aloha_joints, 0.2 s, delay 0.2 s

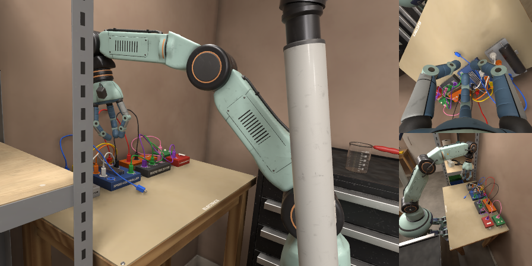R joints -13 25 52 -5 106 -4, 491 95 192, -23 -10 -97, 93 27 -25, 22, tips 0 -19 147, 16 10 147, -17 9 146. Torso joints 127. Base. Camera -112 595 356, 53 -83 -19, -83 -55 8
[-0.232, 0.433, 0.908, -0.092, 1.850, -0.069, 0.16, 0.000, -0.019, 0.147, 0.016, 0.010, 0.147, -0.017, 0.009, 0.146, 0.127, 0.000, 0.000, 0.000]

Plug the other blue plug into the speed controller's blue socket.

[-0.084, 0.491, 0.948, -0.059, 1.911, -0.076, 0.16, 0.000, -0.019, 0.147, 0.017, 0.010, 0.146, -0.016, 0.009, 0.147, 0.127, 0.000, 0.000, 0.000]
